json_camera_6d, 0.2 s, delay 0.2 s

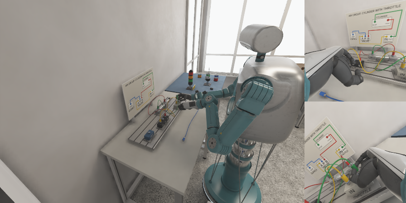R 232 -17 1316, -83 44 -34, -53 -44 73, 2, tips 18 34 106, 19 58 107, 7 45 62. L 235 56 1058, -17 40 90, 99 3 17, 13, tips 18 -27 107, 18 -66 108, 6 -44 74. Base. Camera 1589, -9 -87 -49
{"right": {"position": [0.232, -0.017, 1.316], "rotation": [-0.177, -0.783, -0.596, -0.528, -0.436, 0.729], "gripper": 0.002, "thumb": [0.018, 0.034, 0.106], "index": [0.019, 0.058, 0.107], "middle": [0.007, 0.045, 0.062]}, "left": {"position": [0.235, 0.056, 1.058], "rotation": [-0.041, -0.917, 0.396, 0.985, 0.029, 0.170], "gripper": 0.013, "thumb": [0.018, -0.027, 0.107], "index": [0.018, -0.066, 0.108], "middle": [0.006, -0.044, 0.074]}, "base": [0.000, 0.000, 0.000]}

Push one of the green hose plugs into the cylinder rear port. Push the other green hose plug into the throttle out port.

{"right": {"position": [0.233, -0.013, 1.318], "rotation": [-0.178, -0.783, -0.596, -0.527, -0.435, 0.730], "gripper": 0.000, "thumb": [0.020, 0.043, 0.102], "index": [0.021, 0.048, 0.103], "middle": [0.007, 0.045, 0.063]}, "left": {"position": [0.235, 0.056, 1.058], "rotation": [-0.041, -0.917, 0.396, 0.985, 0.029, 0.170], "gripper": 0.013, "thumb": [0.018, -0.027, 0.106], "index": [0.017, -0.066, 0.108], "middle": [0.006, -0.044, 0.074]}, "base": [0.000, 0.000, 0.000]}
